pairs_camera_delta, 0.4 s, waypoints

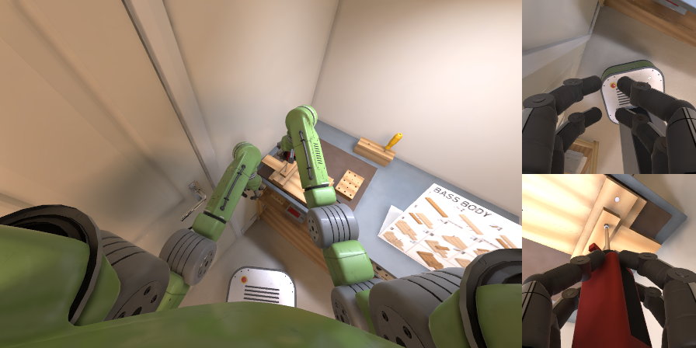R 123 -82 762, 1 31 95, -99 -15 6, 10, tips 20 -10 143, 18 16 145, -18 25 146, -18 -21 145. L -46 82 755, 0 55 83, 94 28 -18, 14, tips 18 15 147, 18 -15 147, -18 -15 147, -18 15 147. Base. Camera 794, 0 -55 -83

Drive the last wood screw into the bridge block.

R: position x=+2 y=+14 z=+13 rotation rx=-2.1 ry=+0.4 rz=-0.3 grip=-10 thumb thumb_x=-2 thumb_y=+23 thumb_z=-14 index index_x=+0 index_y=-40 index_z=-26 middle middle_x=+1 middle_y=-43 middle_z=-23 ring ring_x=+1 ring_y=+43 ring_z=-25 | L: position x=+0 y=-1 z=+1 rotation rx=-0.1 ry=+0.0 rz=+0.0 grip=+1 thumb thumb_x=+0 thumb_y=+0 thumb_z=+0 index index_x=+0 index_y=+0 index_z=+0 middle middle_x=+0 middle_y=+0 middle_z=+0 ring ring_x=+0 ring_y=+0 ring_z=+0 | base forward=+0 left=+0 turn_left=+0.0
